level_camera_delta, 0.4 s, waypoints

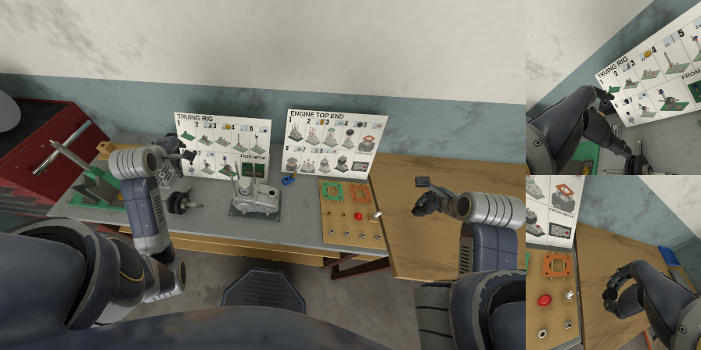R 507 530 231, 0 100 0, 69 0 72, 21, tips 15 27 124, 24 63 125, 6 64 125, -10 43 56, -22 42 51. L -287 472 393, -5 97 23, 14 23 -96, 96, tips 15 12 123, 23 -102 126, 6 -106 125, -10 -40 66, -21 -39 60. Base. Camera 730, 0 82 57, 100 0 0

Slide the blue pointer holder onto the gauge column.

R499500500500500500485t500515496i499494498m500491496r500500500l501499501 L499500500500500500500t500500500i500496498m500500500r500500499l500500500 B500439500
